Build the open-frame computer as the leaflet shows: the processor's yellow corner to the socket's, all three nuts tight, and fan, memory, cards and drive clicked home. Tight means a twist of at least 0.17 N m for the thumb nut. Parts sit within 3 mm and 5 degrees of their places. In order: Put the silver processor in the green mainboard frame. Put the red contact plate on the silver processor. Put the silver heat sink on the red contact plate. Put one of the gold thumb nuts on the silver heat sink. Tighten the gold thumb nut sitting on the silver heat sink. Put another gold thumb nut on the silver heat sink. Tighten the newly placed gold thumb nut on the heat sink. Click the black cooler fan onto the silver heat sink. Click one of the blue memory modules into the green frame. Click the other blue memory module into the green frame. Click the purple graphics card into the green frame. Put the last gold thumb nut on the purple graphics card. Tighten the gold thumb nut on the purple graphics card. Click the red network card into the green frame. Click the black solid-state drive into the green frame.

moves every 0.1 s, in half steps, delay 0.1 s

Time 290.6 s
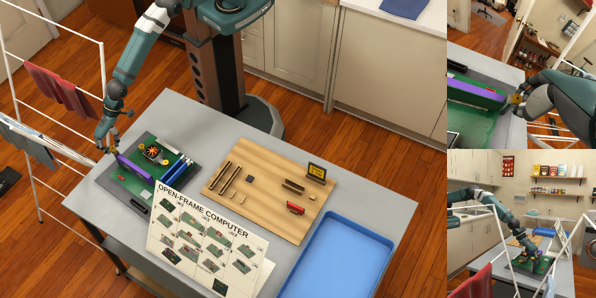C555 R356857504512598484419500442029t514527623i524574625m505567624e422766593

Rm501502501
Ri500497500
hold
hold
R500500500504492505500t501503500i500498500m500499500
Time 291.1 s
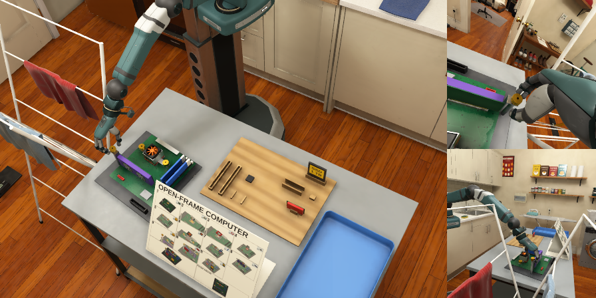C555 R356857504512598484419500442035t515522624i524572625m507572625e422766593

R501498498507484510500t501508499i499496499m500497499
R503498497510478514500t500502500i500498500m500498500
R503498497513474515500t500498500i500501500m500500501
R503500497513470517500m500501501
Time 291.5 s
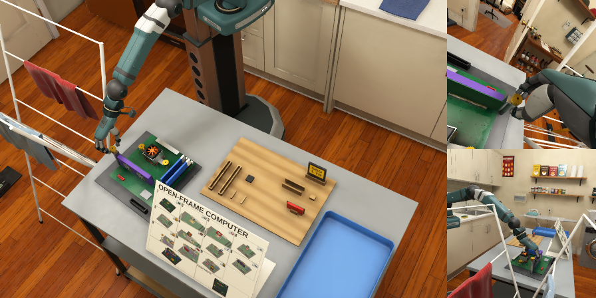C555 R356856504505600492428498431029t515525624i524570625m507570625e422767593

R507500494514470519500m500501500
R507500496514470519500
R505498496513472517500
R503498497513472517500
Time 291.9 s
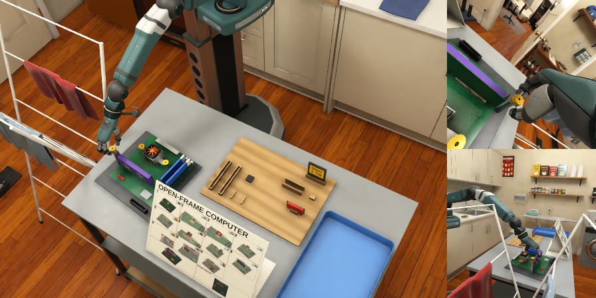C555 R357856504494600500443497418032t515523624i524571625m507571625e423767592

R505500496511472518500
R505500496512472519500
R504498499511472518500
R504498499510478514500
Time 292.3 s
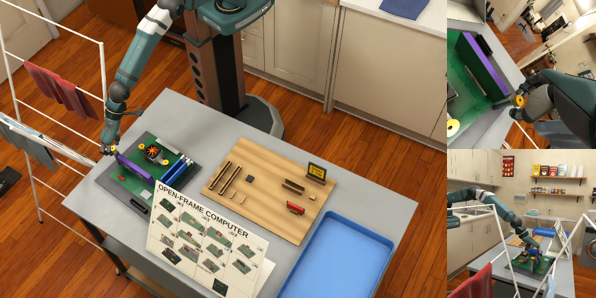C555 R357856503481598506461498408033t515523624i524571625m507571625e424767591

R504500499507484510500
R501500498504490507500
hold
R500500500
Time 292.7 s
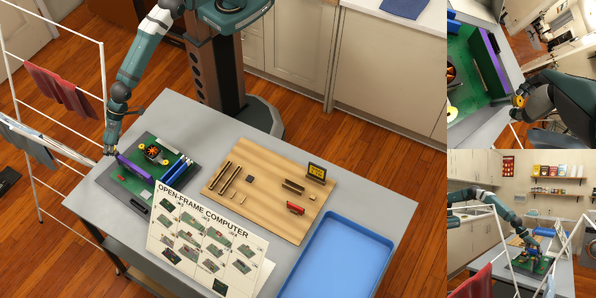C555 R357856503473596508471500404033t515523624i524571625m507571625e425767591

Rt500504500i500496500m500495500
hold
Rt500504500i500496500m500495500
Rt500503500i500495500m500499500
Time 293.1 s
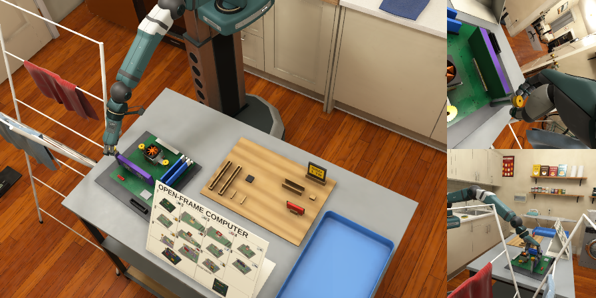C555 R357856503473596508471500404025t515527624i524567625m507567626e425767591

Rt500503500
Rt500503500i500501500
Rt500503501
Rt500503501
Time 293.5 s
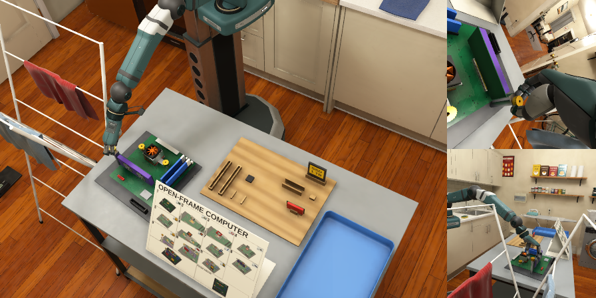C555 R357856503473596508470500404022t516530624i524567626m507567626e425767591

Rt500504500
Rt500506500
Rt500510497i499495499m499494498
Rt502520492i498489497m499489495
R500500500499502498500t503528487i498485495m499484493
R498500501498508494500t503527488m500485494
